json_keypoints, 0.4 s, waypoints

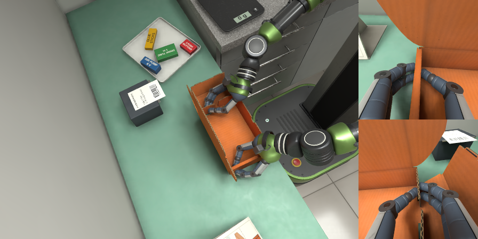R 504 -105 840, 86 -2 -51, -2 -100 0, 0, tips 0 -6 145, 12 9 145, -12 9 147. L 524 114 828, 81 2 -58, -2 -100 -6, 6, tips 0 11 143, 12 -12 144, -12 -12 144. Base. Camera 669 244 1656, -6 -40 -91, -90 42 -13
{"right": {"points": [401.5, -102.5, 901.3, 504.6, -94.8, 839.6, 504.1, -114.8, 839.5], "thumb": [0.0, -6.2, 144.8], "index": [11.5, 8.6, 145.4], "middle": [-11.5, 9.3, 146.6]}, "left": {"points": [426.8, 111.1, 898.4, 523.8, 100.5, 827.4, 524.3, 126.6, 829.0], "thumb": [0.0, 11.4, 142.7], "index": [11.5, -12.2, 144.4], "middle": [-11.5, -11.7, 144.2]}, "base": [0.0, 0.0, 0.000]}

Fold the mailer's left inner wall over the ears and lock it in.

{"right": {"points": [401.4, -102.3, 899.2, 504.0, -94.5, 836.5, 503.5, -114.4, 836.5], "thumb": [0.0, 3.8, 140.8], "index": [11.5, -0.4, 142.4], "middle": [-11.5, 1.7, 143.2]}, "left": {"points": [419.9, 108.9, 881.0, 522.0, 101.9, 817.6, 522.5, 122.1, 819.3], "thumb": [0.0, 6.9, 141.3], "index": [11.5, -8.4, 143.4], "middle": [-11.5, -8.9, 143.4]}, "base": [0.2, -0.2, 0.000]}
